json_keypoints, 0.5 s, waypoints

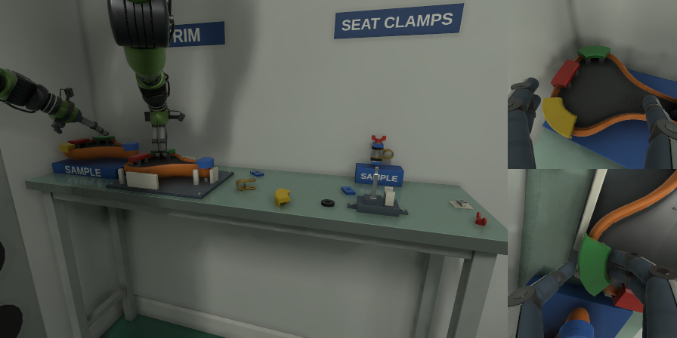R 559 37 75, -1 -1 -100, -94 -34 1, 43, tips 0 -30 145, 12 30 147, -12 30 147. L 510 304 145, 77 26 -58, 24 -96 -12, 126, tips 0 75 145, 12 -74 147, -12 -74 147. Base. Camera -316 -476 285, 94 21 -28, 21 -98 0
{"right": {"points": [559.9, 38.1, 194.6, 588.6, 47.9, 74.3, 529.5, 26.5, 74.9], "thumb": [0.0, -30.3, 145.1], "index": [11.5, 29.8, 147.0], "middle": [-11.5, 29.7, 146.6]}, "left": {"points": [417.5, 272.3, 215.0, 527.4, 233.6, 136.5, 492.3, 374.3, 153.9], "thumb": [0.0, 75.2, 145.4], "index": [11.5, -74.1, 146.5], "middle": [-11.5, -74.1, 146.5]}, "base": [0.0, 0.0, 0.000]}

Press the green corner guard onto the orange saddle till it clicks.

{"right": {"points": [557.1, 41.2, 203.1, 589.7, 48.1, 83.3, 528.3, 25.8, 83.1], "thumb": [0.0, -31.2, 145.1], "index": [11.5, 31.4, 146.9], "middle": [-11.5, 31.3, 146.6]}, "left": {"points": [418.4, 272.8, 216.0, 527.5, 233.7, 136.5, 492.6, 374.5, 153.5]}, "base": [0.0, -0.2, 0.000]}
